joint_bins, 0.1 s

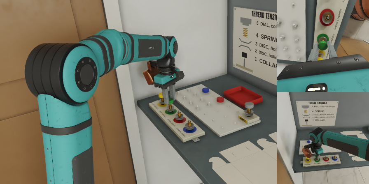R joints -45 9 98 0 73 -70, 543 476 73, 0 0 -100, -91 -42 0, 29. Camera 163 -444 600, 24 87 -43, 94 -32 -14

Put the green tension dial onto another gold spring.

128 128 128 128 128 128 44
